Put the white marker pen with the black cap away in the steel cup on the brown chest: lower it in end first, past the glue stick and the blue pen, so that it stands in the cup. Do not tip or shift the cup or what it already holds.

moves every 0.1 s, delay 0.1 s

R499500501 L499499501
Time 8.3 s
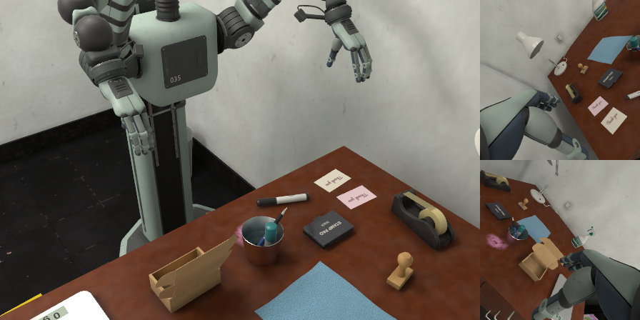C537 R449625438500600501561500421081t513490603i518589604m503590605r489590602e434562522 L561625508500600501439499579080t513510603i518411604m503411605r489410602e544578594

hold
Li501500500r500509501
Lm501500500r500536496
Li502500500m502500500r502554473
Lr502544457
Lr502521462
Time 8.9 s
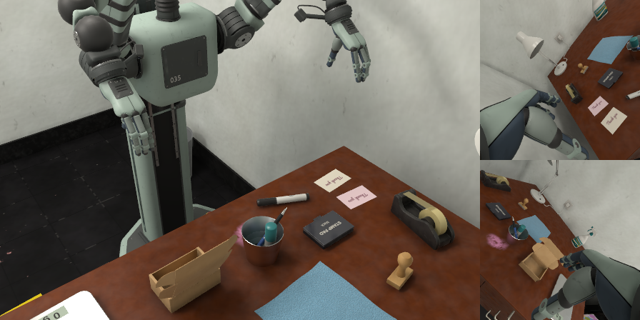C537 R449625438500600501561500421081t513490603i518589604m503590605r489590602e434562522 L561625508500600501439499579080t513510603i519411604m505411605r490457588e544578594

hold
hold
L498501499i500501501r500499495
L496507494500502500500t500497501i500506501m500504500
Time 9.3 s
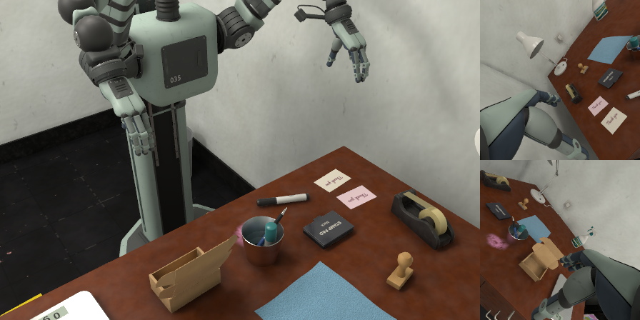C537 R449625438500600501561500421081t513490603i518589604m503590605r489590602e434562522 L561625508500600501439499579080t513511603i520411604m505411605r491467559e544578594

L493515487499504501500t500493501i500510501m500507500
R499499500 L489525479499506502500t500490501i500511500m500510500
L486533473499508503500t500489500m500511500
L482538470498509503500t500489500i500506499m500511500
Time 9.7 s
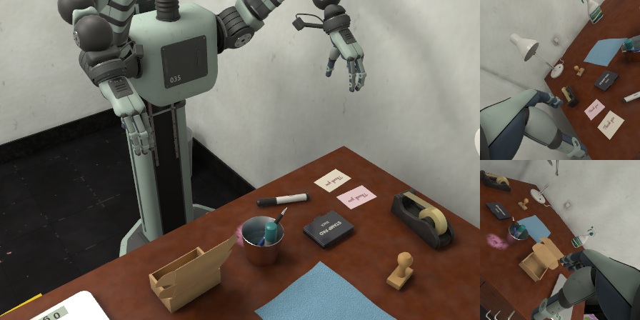C537 R449625438500600501561500421081t513490603i518589604m503590605r489590602e434562522 L559631503498600500443499582072t513504605i520422606m505417605r491466555e545580590

L479541469498510503500t500489500i500507500m500511500
L478544470498510504500t500489500i500510500m500511500
L478544472498510504500t500495500i500505500m500505500
L479545474497510504500t500496500i500505500m500505500
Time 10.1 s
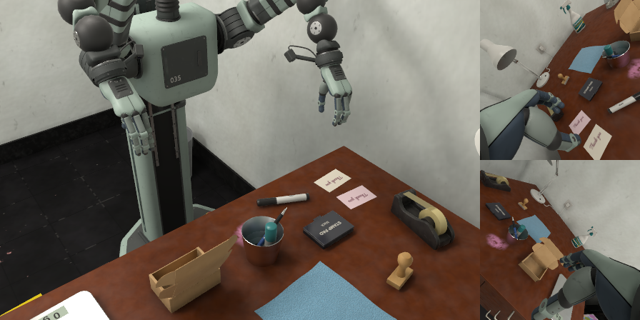C537 R449625438500600501561500421081t513490603i518589604m503590605r489590602e434562522 L550650488492600499456498590044t513489605i520432605m505433605r491466555e550588577

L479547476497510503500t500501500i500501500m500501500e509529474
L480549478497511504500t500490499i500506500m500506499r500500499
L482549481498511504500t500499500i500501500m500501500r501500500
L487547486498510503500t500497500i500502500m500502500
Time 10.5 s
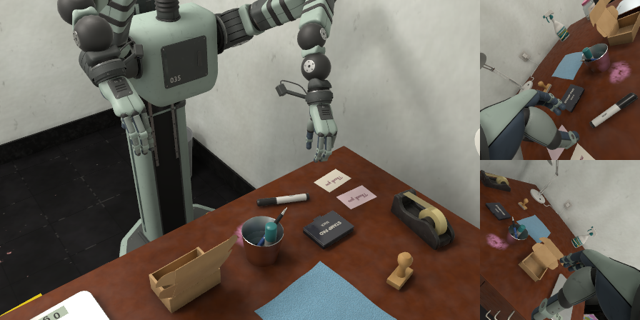C537 R449625438500600501561500421081t513490603i518589604m503590605r489590602e434562522 L541670478486599497470499596035t513485604i520437605m505437605r491466555e553600567

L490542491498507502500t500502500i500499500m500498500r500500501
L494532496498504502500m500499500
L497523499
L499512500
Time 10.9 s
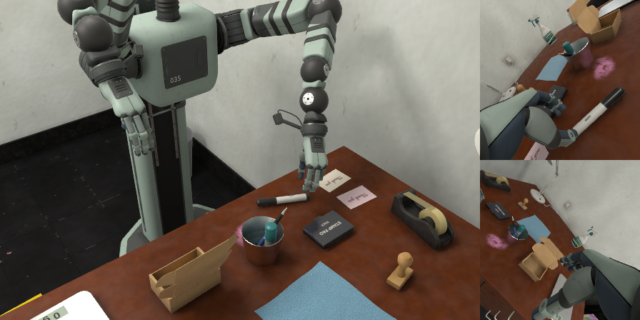C537 R449625438500600501561500421081t513490603i518589604m503590605r489590602e434562522 L538687474483598496479500598036t513485604i520436605m505436605r492466556e554609563

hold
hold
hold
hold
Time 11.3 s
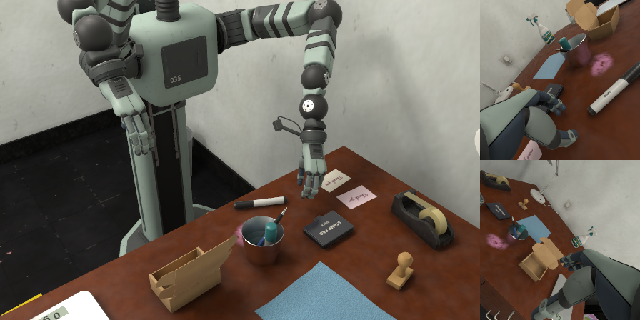C537 R449625438500600501561500421081t513490603i518589604m503590605r489590602e434562522 L538689474483598496479500598037t513486604i520436605m505436605r492466556e554609562

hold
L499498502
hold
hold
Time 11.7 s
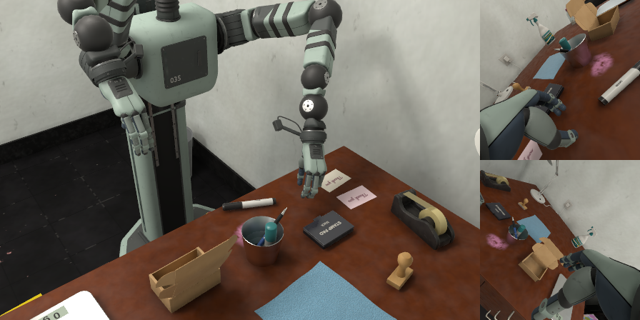C537 R449625438500600501561500421081t513490603i518589604m503590605r489590602e434562522 L538688475483598496479500598037t513486604i520436605m505436605r492466556e555609563

hold
L494498500
L488497499
L480497497
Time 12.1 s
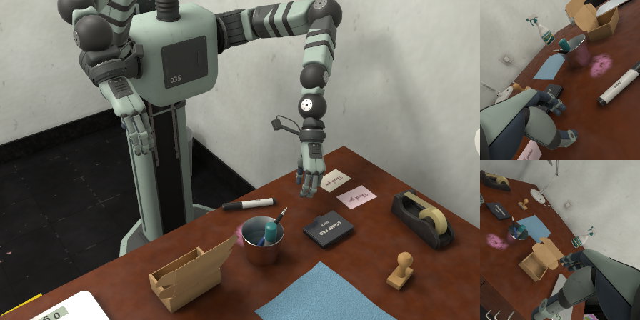C537 R449625438500600501561500421081t513490603i518589604m503590605r489590602e434562522 L536688474483598496479500598037t513486604i520436605m505436605r492466556e554608562

L475498496
L472499496e491501485
L470500496e490500485
L472502496501500500500e490502485
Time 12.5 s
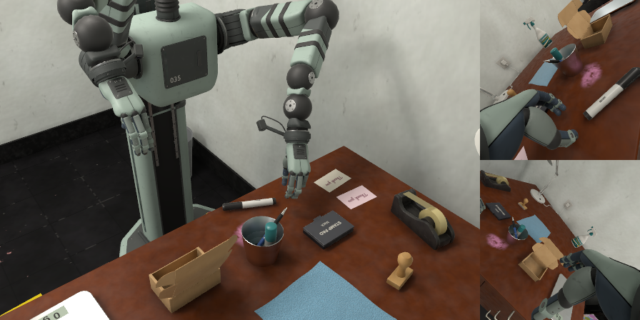C537 R449625438500600501561500421081t513490603i518589604m503590605r489590602e434562522 L524688472483598496479500598037t513486604i520436605m505436605r492466556e550608557

L476502497
L482503498
L487502499
L494501500
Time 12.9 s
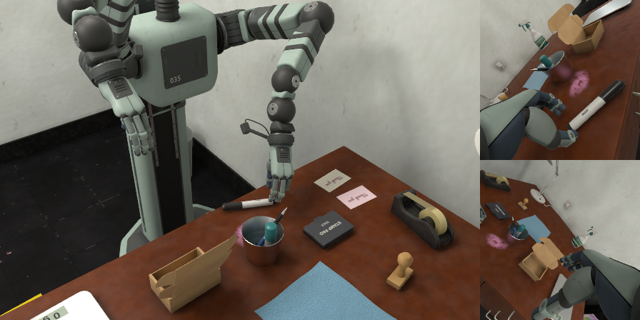C537 R449625438500600501561500421081t513490603i518589604m503590605r489590602e434562522 L517689471483599497479500598037t513486604i520436605m505436605r492466556e547608552

hold
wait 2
L499500501t500497500i500504500m500503500
L499503501t500498500i500501500m500501500
L499505501t500493499i500503499m500503499r500500499
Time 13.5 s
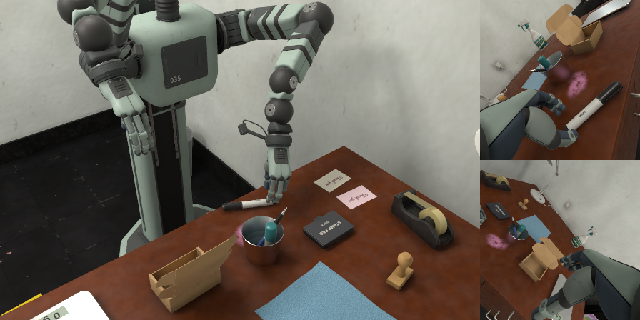C537 R449625438500600501561500421081t513490603i518589604m503590605r489590602e434562522 L516689470483598497479500598034t513485604i520438605m505437605r492466556e547608552

L500506501499500500500t500498500i500502500m500502500r500501500
L500505501m500501500
L500505502t500496500i500503500m500502500r500500499
L500506501t500501500i501500500m500499500r500499500
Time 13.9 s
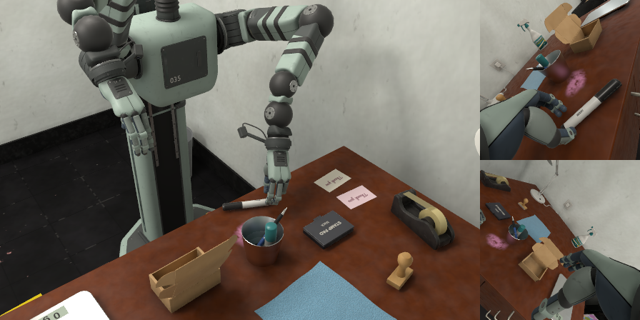C537 R449625438500600501561500421081t513490603i518589604m503590605r489590602e434562522 L516691470483598496479500598029t513482604i520440605m505439605r492467556e547610552

L500506501t500497500i500502500m500502500
L500505501t500501500i500499500m500501500r500500501
L499505501
L499505501
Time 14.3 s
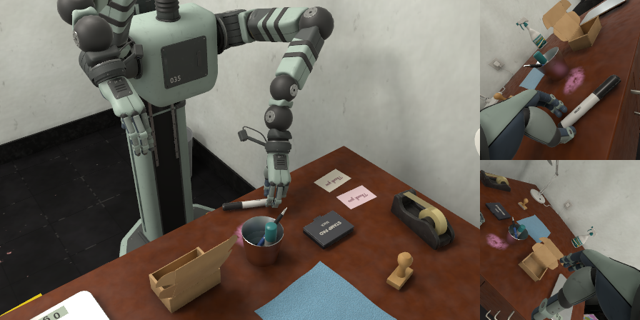C537 R449625438500600501561500421081t513490603i518589604m503590605r489590602e434562522 L516694471483598496479500598026t513480604i520441605m505440605r492466556e548612551

L500505501
L500505501
L500499501
Lm500499501
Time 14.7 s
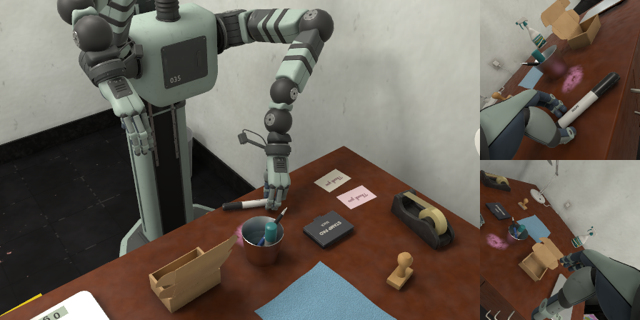C537 R449625438500600501561500421081t513490603i518589604m503590605r489590602e434562522 L516696470483598496479501598027t513481604i520440605m505441604r492466556e547612551

Lm500499501
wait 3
Lt500501500
L500500501500500499500t500497500i500503500m500504500
Lt500496500i500505500m500505500
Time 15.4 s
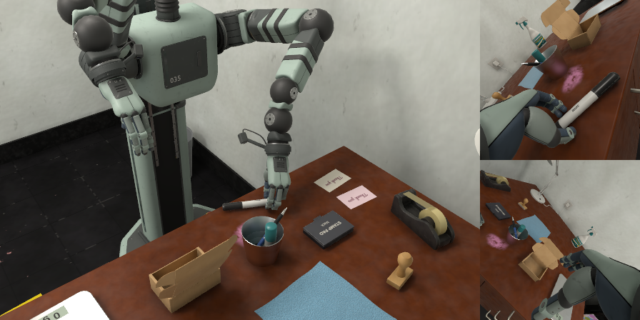C537 R449625438500600501561500421081t513490603i518589604m503590605r489590602e434562522 L516696471483598496479500598028t513481604i520440605m505440605r492466556e547612551

L499500501m500505500
Lt500497500i500505500m500505500
Lt500497500i500505500m500505500
Lt500497500i500505500m500505500
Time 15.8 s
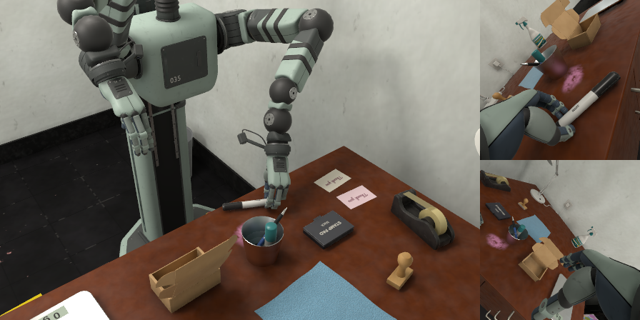C537 R449625438500600501561500421081t513490603i518589604m503590605r489590602e434562522 L516696471484599496479501598018t513477604i520446605m505446605r492466556e547612550

Lt500497500i500505500m500505500
Lt500501500i500501500m500501500
Lt500496499i500502499m500501499r500500499
Lt501491497i499503498m500502498r500500497
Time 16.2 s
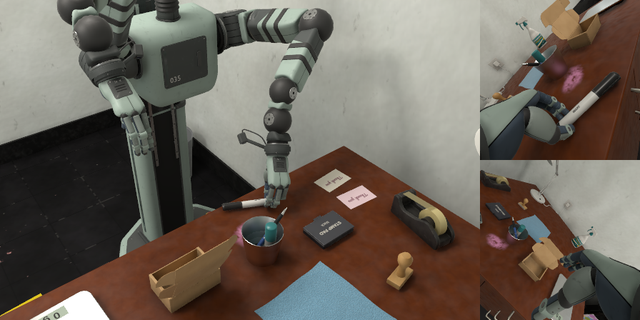C537 R449625438500600501561500421081t513490603i518589604m503590605r489590602e434562522 L516696470484599496479501598015t513477604i520449606m505449605r492466556e547612550

Lt501488497i499505498m500504498
hold
Lr500500498e502506500
Lr500500498e507516502
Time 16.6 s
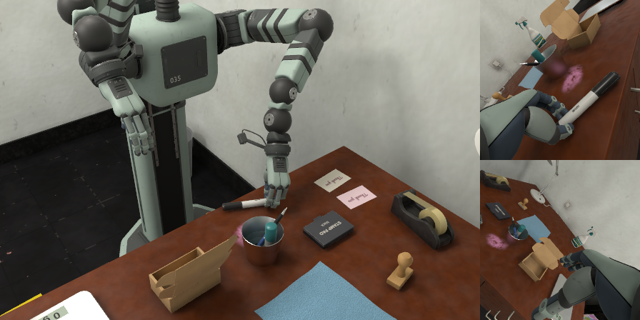C537 R449625438500600501561500421081t513490603i518589604m503590605r489590602e434562522 L516696471484599496479500598012t513474604i520449605m506449605r492466553e547613551

Lm499505498r500500498e510524504
Lr500500498e510529504
Le509530505
L499499501r500500498e507531504
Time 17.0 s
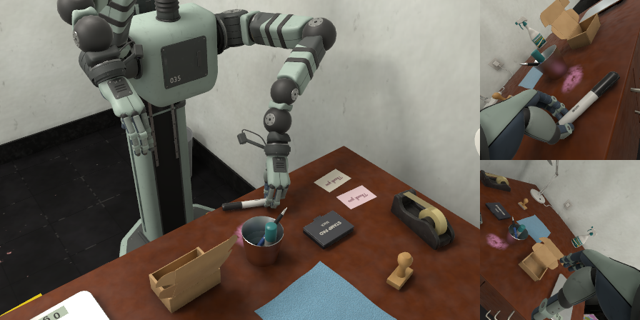C537 R449625438500600501561501421081t513490603i518589604m503590605r489590602e434562522 L516696471484599496479500598012t513474604i520449605m505449605r492466550e552623553

Le505530503
Le503528503
Re500502498 L500498500r500499498e500525501
L500490500500501499500e498512499
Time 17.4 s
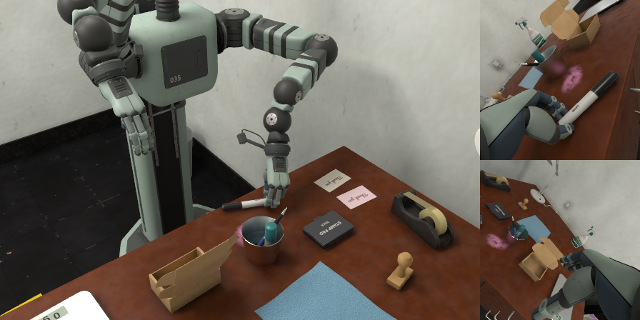C537 R449625438500600501561500421081t513490603i518589604m503590605r489590602e434562522 L516696471484599496479500598012t513474604i520449605m505449605r492466549e553632554

L500480499500501497500
L500467494499502493500
L500462491499503489500r500499499
L500460488498504485500
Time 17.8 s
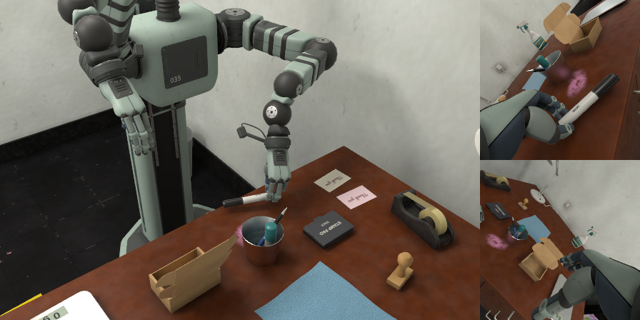C537 R449625438500600501561500421081t513490603i518589604m503590605r489590602e434562522 L517689469488599496481501598012t513474604i520449605m505449605r492465547e552631553

L500461486498505482500
L500463484498506481500e479472483
L501464483498505481500e477476483
L500467483498505482500
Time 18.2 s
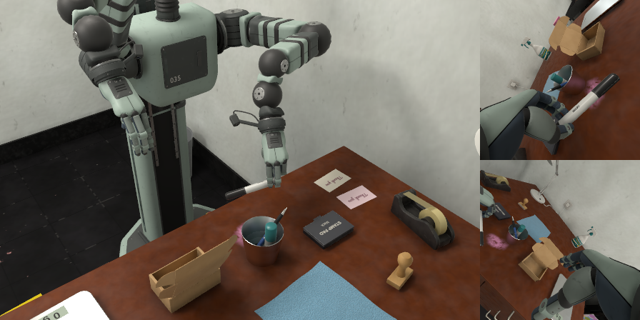C537 R449625438500600501561500421081t513490603i518589604m503590605r489590602e434562522 L518671462515599493490508599012t513474604i520449605m505449605r492464546e543616544

L499468482498505482500
L498471481498505481500
L498472481498506481500
L497475481498506482500
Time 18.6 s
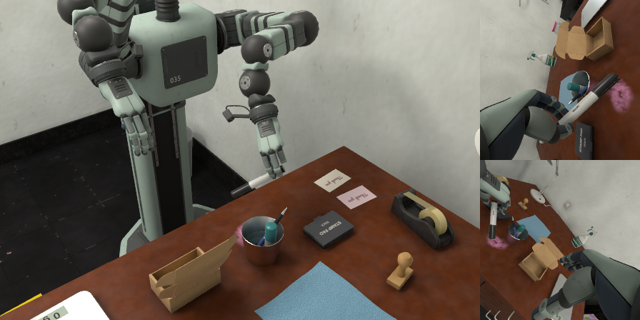C537 R449625438500600501561500421081t513490603i518589604m503590605r489590602e434562522 L519658454540591489500511599012t513474604i520449605m505449605r492464546e532607539

L497477481498505482500
L496480482498505482500
L495482483498505481500
L494484484497506481500
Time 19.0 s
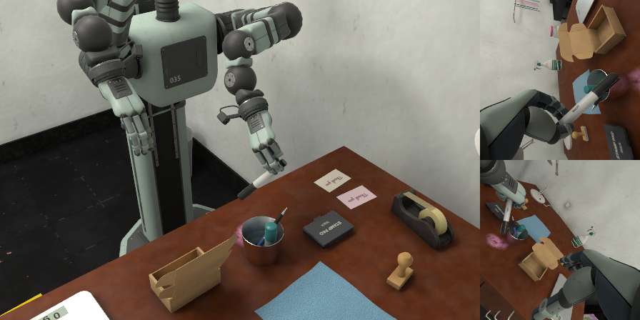C537 R449625438500600501561500421081t513490603i518589604m503590605r489590602e434562522 L518650446558580485510512599012t513474604i520449605m505449605r492464546e524603536

L492487485497506482500t500491497m500504499
L492490486498506482500
L491493487498505482500e480504492
L490495489498505482500e482506492
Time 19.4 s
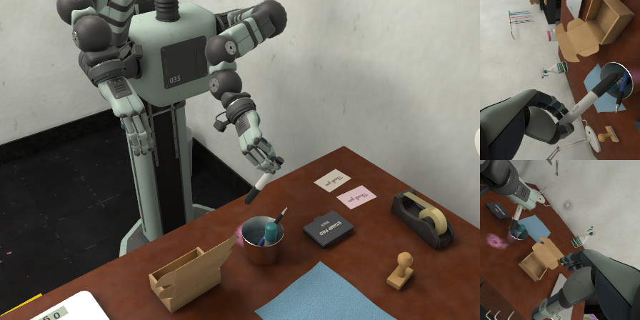C537 R449625438500600501561500421081t513490603i518589604m503590605r489590602e434562522 L516644439576561477521510597012t513474604i520449605m505449605r492464546e514601532

L488498491498506482500
L487500493498506481500
L487502495497505482500e487508494
L487504498498505484500e493512493
